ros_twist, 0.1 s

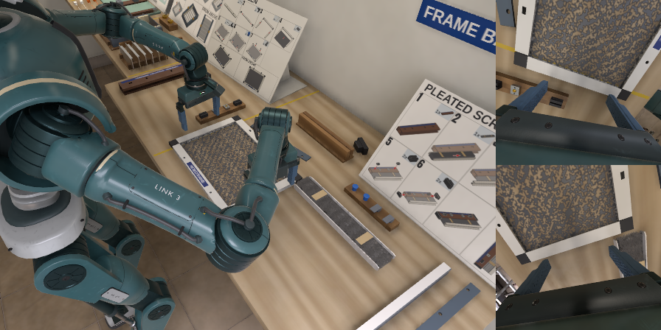R 456 -242 902, 1 0 -100, 100 -10 1, 110. L 438 110 902, 0 0 -100, -99 -13 0, 110. Base. Camera 77 -716 1577, 39 60 -70, 84 -54 1

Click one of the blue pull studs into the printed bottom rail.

right_twist: {linear: {x: -0.024, y: -0.020, z: -0.028}, angular: {x: 0.03, y: 0.00, z: 0.23}}
right_gripper: {position: 0.110}
left_twist: {linear: {x: 0.028, y: 0.039, z: -0.028}, angular: {x: -0.03, y: 0.01, z: -0.28}}
left_gripper: {position: 0.110}
cmd_vel: {linear: {x: 0.000, y: 0.000}, angular: {z: 0.00}}
